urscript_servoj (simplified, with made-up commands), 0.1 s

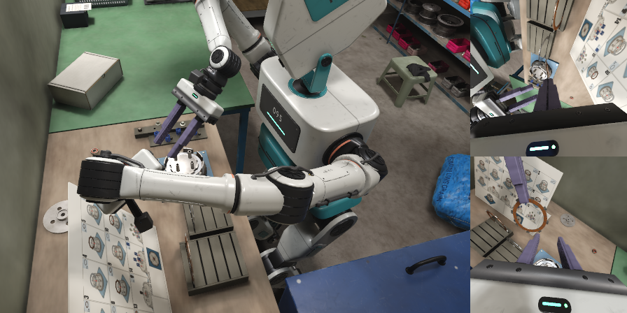R joints 146 27 -110 126 -93 62 -101, 451 -34 218, 70 18 -69, 35 -93 11, 47. L joints 118 15 -112 39 -25 105 -42, 521 83 237, -31 -50 -81, 88 18 -45, 1. Torso joints 277. Base. Camera 565 572 855, -31 -59 -74, -91 41 5
right: servoj([2.5412, 0.4747, -1.9201, 2.1918, -1.6178, 1.0814, -1.7705])
right: rq_move(161)
left: servoj([2.0515, 0.2671, -1.9561, 0.6892, -0.4427, 1.8358, -0.7246])
left: rq_move(253)
set_torso([0.277])
set_base([0.000, 0.000, 0.0000])

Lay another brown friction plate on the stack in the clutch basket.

right: servoj([2.5261, 0.4523, -1.9377, 2.2317, -1.7737, 1.0431, -1.7008])
left: servoj([2.0148, 0.3192, -1.9230, 0.7829, -0.3735, 1.7298, -0.6064])
left: rq_move(255)
set_base([0.000, 0.000, -0.0001])
